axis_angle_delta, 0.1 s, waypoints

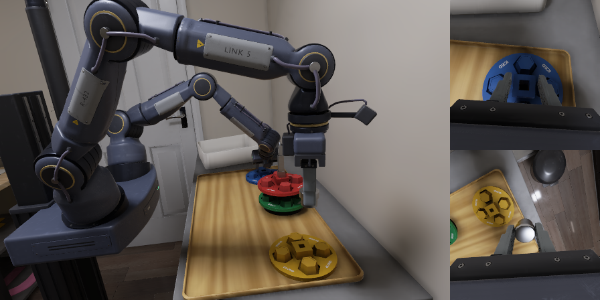R 563 -358 1057, 0 0 -100, -33 -94 0, 34. L 597 309 863, 0 71 -71, 100 0 -1, 45. Base. Camera 406 -795 1289, 2 96 -29, 99 -6 -10

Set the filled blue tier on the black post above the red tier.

right position: 0.0 -0.1 0.0; rotation: -0.32 -0.16 -0.93 0.6; gripper: 2.4
left position: 0.1 0.1 -1.3
base: 0.0 0.0 0.0
